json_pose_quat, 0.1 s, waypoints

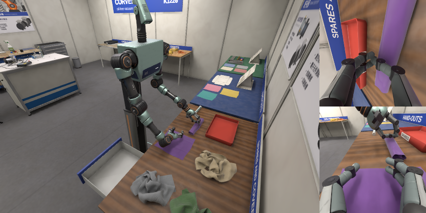R 364 15 850, 0 95 -31, 100 0 0, 60, tips 0 -39 146, 12 37 146, -12 37 146. L 475 220 855, 77 0 -64, -64 0 -77, 0, tips 0 4 144, 12 -4 146, -12 -4 146. Base. Camera 744 -845 1716, -46 70 -55, 84 54 -2
{"right": {"position": [0.364, 0.015, 0.850], "rotation": [0.416, -0.572, -0.573, -0.415], "gripper": 0.060, "thumb": [0.000, -0.039, 0.146], "index": [0.012, 0.037, 0.146], "middle": [-0.012, 0.037, 0.146]}, "left": {"position": [0.475, 0.220, 0.855], "rotation": [0.300, -0.642, 0.640, -0.299], "gripper": 0.000, "thumb": [0.000, 0.004, 0.144], "index": [0.012, -0.004, 0.146], "middle": [-0.012, -0.004, 0.146]}, "base": [0.000, 0.000, 0.000]}

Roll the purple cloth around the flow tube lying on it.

{"right": {"rotation": [0.414, -0.574, -0.572, -0.414], "index": [0.012, 0.038, 0.146]}, "left": {"position": [0.475, 0.221, 0.846], "rotation": [0.297, -0.643, 0.641, -0.296], "thumb": [0.000, 0.004, 0.145], "index": [0.012, -0.003, 0.146], "middle": [-0.012, -0.002, 0.146]}}
